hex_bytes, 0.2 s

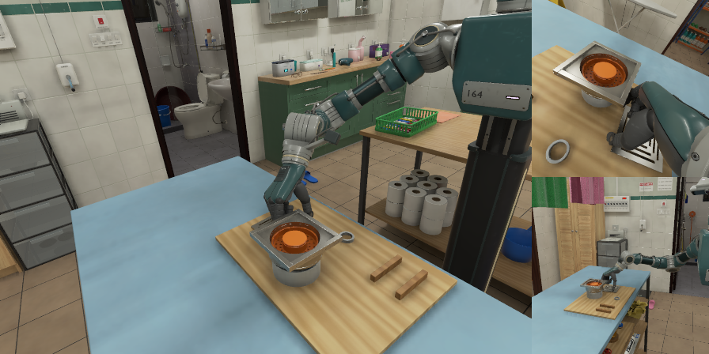R 33 390 519, 21 94 -26, -78 0 -62, 34, tips 15 13 125, 15 81 125, 6 44 74, -10 40 66, -21 39 59. Base. Camera 434, -4 45 89, 100 9 0

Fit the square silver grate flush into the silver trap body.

7F67F983D80182281CA46800800800800800800800800800800800800800800800800800800
